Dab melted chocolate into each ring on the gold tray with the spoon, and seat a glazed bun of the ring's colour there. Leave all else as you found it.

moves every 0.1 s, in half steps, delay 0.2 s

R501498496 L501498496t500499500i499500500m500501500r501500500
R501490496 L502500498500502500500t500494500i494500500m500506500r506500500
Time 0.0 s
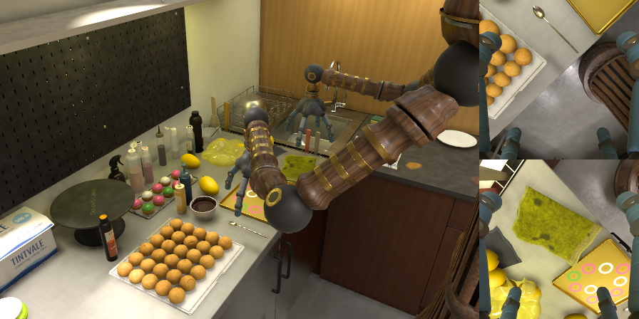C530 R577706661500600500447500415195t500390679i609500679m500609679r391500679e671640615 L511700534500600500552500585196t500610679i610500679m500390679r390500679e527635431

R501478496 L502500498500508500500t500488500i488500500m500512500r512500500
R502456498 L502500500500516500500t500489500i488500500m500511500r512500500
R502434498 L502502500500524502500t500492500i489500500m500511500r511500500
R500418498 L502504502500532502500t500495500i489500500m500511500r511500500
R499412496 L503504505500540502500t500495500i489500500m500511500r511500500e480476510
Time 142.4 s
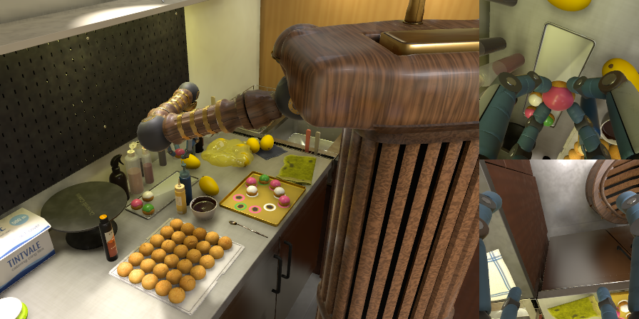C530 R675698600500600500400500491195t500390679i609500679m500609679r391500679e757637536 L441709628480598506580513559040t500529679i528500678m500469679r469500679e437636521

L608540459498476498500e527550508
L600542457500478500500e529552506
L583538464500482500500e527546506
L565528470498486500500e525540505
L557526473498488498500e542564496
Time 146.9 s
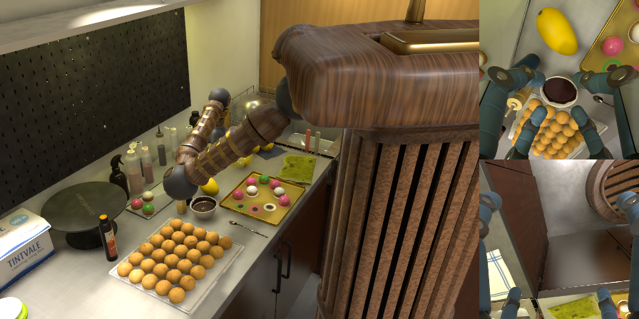C530 R675698600500600500400500491195t500390679i609500679m500609679r391500679e757637536 L464704598486599495581514557061t500540679i540500679m500460679r460500679e449662502

L388456469491536494500e457436469
L384468468493534494500e464440468
L382484468493534494500e469444469
L382500468493534494500e476452477
L389526472493536494500e474442478
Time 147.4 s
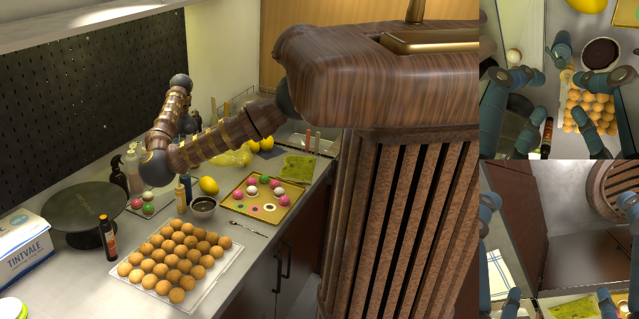C530 R675698600500600500400500491195t500390679i609500679m500609679r391500679e757637536 L432692589490599492596511525061t500540679i540500679m500460679r460500679e437644493

L401556474493534494500e478450485
L425584479496524497500e495488495
L452606484e510524500
L475616491
L493620494
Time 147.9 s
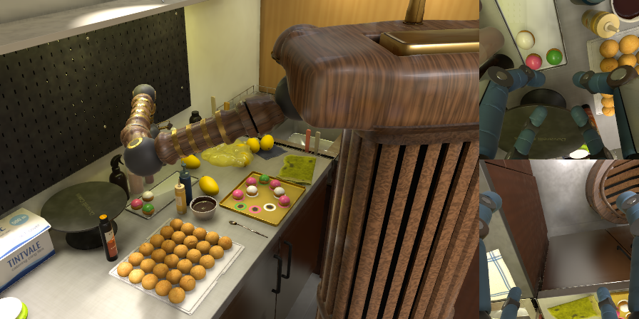C530 R675698600500600500400500491195t500390679i609500679m500609679r391500679e757637536 L406707583494599488600506497061t500540679i540500679m500460679r460500679e434637490

L504612499e524548515
L506594499
L506568499
L506542499
L506520499
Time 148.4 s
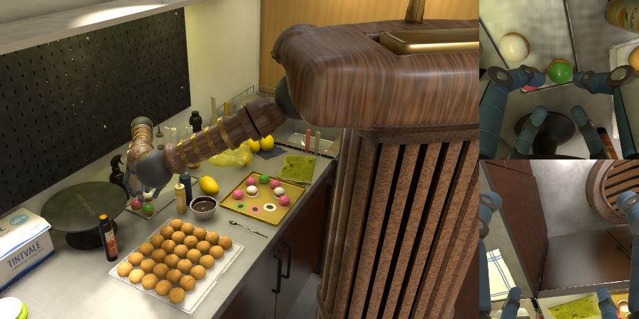C530 R675698600500600500400500491195t500390679i609500679m500609679r391500679e757637536 L403736582493599488600507497061t500540679i540500679m500460679r460500679e440649492

L504506499
L502500498500500500500
hold
hold
hold
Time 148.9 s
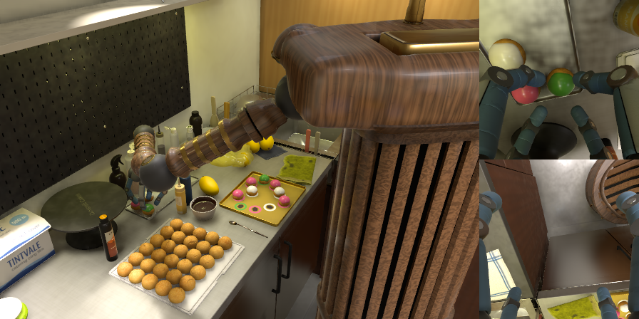C530 R675698600500600500400500491195t500390679i609500679m500609679r391500679e757637536 L403740582493599488600507497061t500540679i540500679m500460679r460500679e441651493

hold
L504498499
hold
hold
L503498496
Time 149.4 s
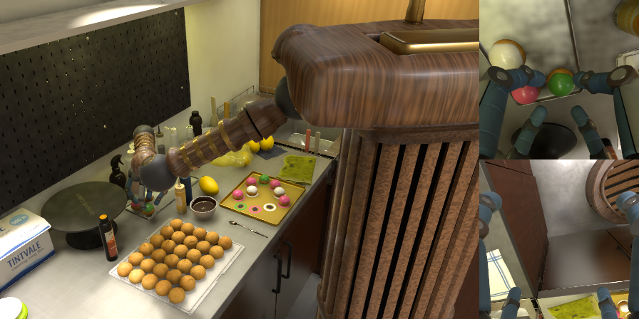C530 R675698600500600500400500491195t500390679i609500679m500609679r391500679e757637536 L404740582493599488600507497061t500540679i540500679m500460679r460500679e441651493

L503504496
L503512496
L505522497
L503528496e503508507
L503524496e500504508
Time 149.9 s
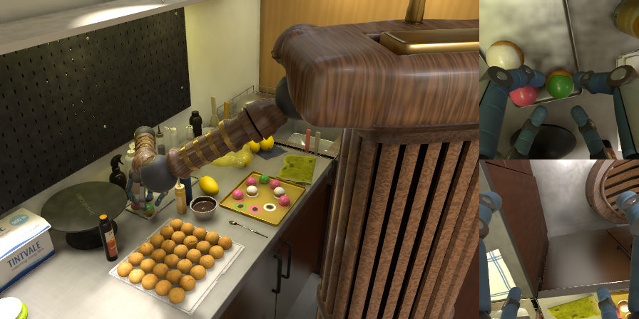C530 R675698600500600500400500491195t500390679i609500679m500609679r391500679e757637536 L404743582493599488600507497061t500540679i540500679m500460679r460500679e442652493

L500514498
L500506498
hold
Lt500502500
hold
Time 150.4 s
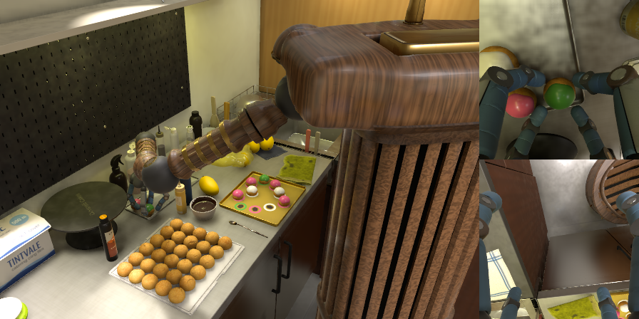C530 R675698600500600500400500491195t500390679i609500679m500609679r391500679e757637536 L404747581493599488600507497060t500539678i540500679m500460679r460500679e442653494

Lt500499501i497500500m500503500r503500500
Lt500492501i491500500m500508500r508500500
Lt500490501i488500500m500512500r512500500
Lt500489500i488500500m500512500r512500500
L502498498t500498499i496500498m500504498r504500498
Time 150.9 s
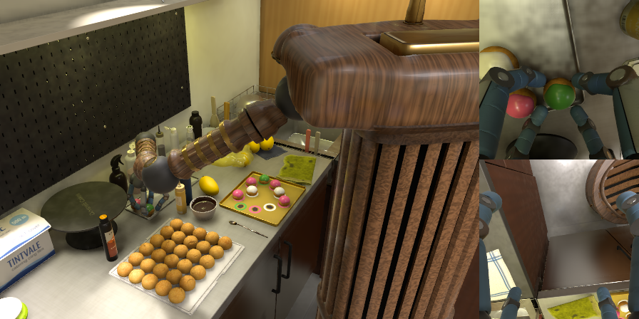C530 R675698600500600500400500491195t500390679i609500679m500609679r391500679e757637536 L404748581493599488600506497050t500534679i535500679m500465679r464500679e442653494

Lt500497497i495500496m500506496r503500497
Lt500498497m500504496r502500497
Lt500498499i497500499m500503499r502500499
Li497500499m501503499
Lt500497499i496500499m501504499r503500499
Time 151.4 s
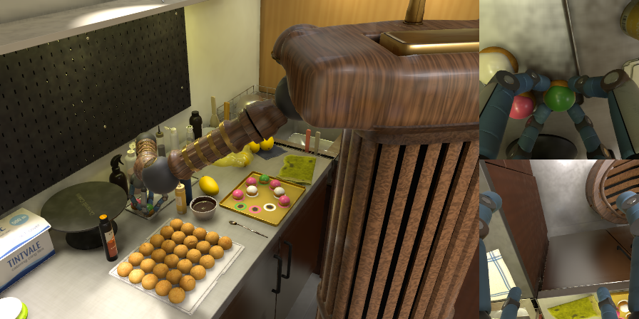C530 R675698600500600500400500491195t500390679i609500679m500609679r391500679e757637536 L404748581493599488600507497043t500531678i531500678m500469678r469500678e442653494

Li495500498
L500496498
L500484498
L502468498
L503444495m501504498
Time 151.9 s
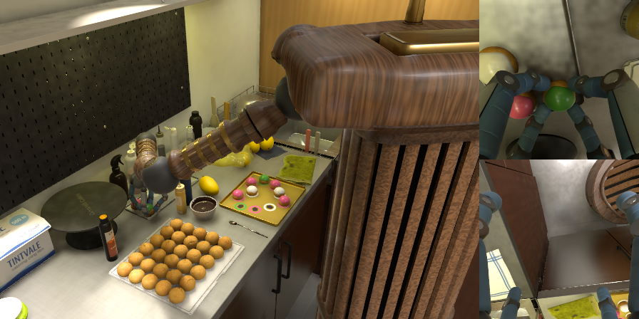C530 R675698600500600500400500491195t500390679i609500679m500609679r391500679e757637536 L404747581493599488600507497042t500531678i531500678m500469678r469500678e442653493

L508420489500502500500
L527406469500508500500e485468454
L548404446500512500500e488466430
L561410429498514500500e496472418
L572420425498518498500e504478417
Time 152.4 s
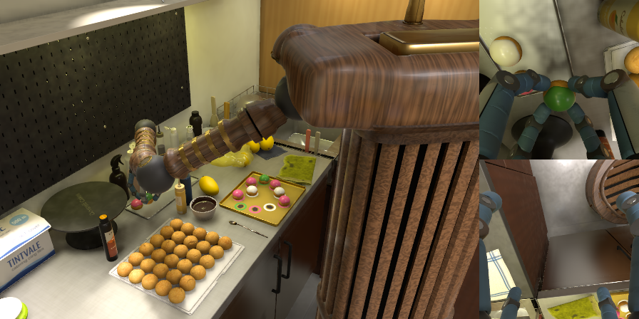C530 R675698600500600500400500491195t500390679i609500679m500609679r391500679e757637536 L408728577491599489599508493042t500531678i531501678m500469678r470500678e439646481

L584432435498518498500e494456427
L596446448498518498500e486442446
L613470476496522497500e475430483
L626494503496524497500e465426522
L626514523498524498500e475466554
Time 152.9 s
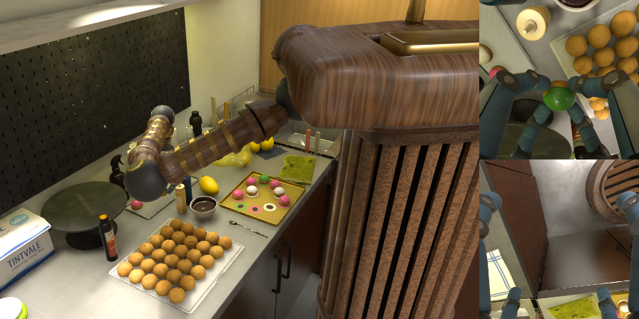C530 R675698600500600500400500491195t500390679i609500679m500609679r391500679e757637537 L431710561489599491597509476042t500530678i531501678m500469678r470500678e437633463

L623528539499522496500e490516571
L616536550499520496500e497540583
L612542553500520498500e504546593
L609544557500518498500e510548600
L607544558500518498500e516548603
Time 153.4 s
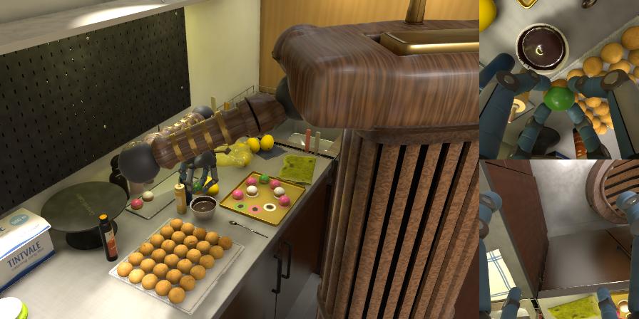C530 R675698600500600500400500491195t500390679i609500679m500609679r391500679e757637537 L464716571488599492589507456042t500530678i531501678m500469678r470500678e434635483

L607546558500518498500e524548605
L603548555502518500500e532550602
L585562544502514500500e535548580
L561580531502510498500e536546554
L531576517e533546521
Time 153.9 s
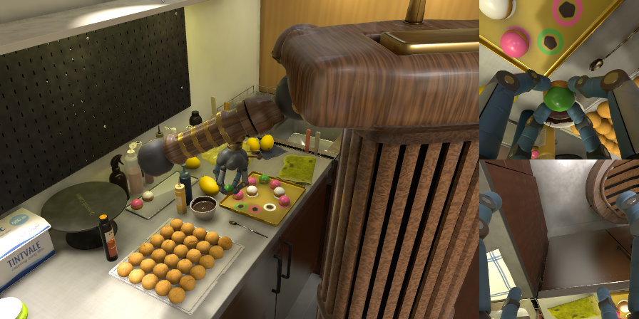C530 R675698600500600500400500491195t500390679i609500679m500609679r391500679e757637536 L493730587487599494581507441042t500530678i531501678m500469678r470500678e441649511

L508562502e527544495
L499542496e516528489
L496524497e509514496
L498512498
L500504498
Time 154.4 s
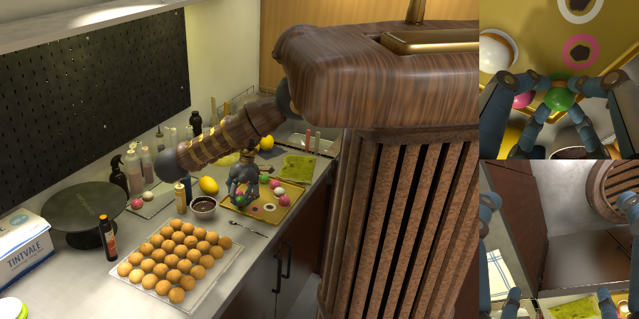C530 R675698600500600500400500491195t500390679i609500679m500609679r391500679e757637536 L499747590487599494579507439042t500530678i531501678m500469678r470500678e447658512

hold
hold
hold
hold
hold
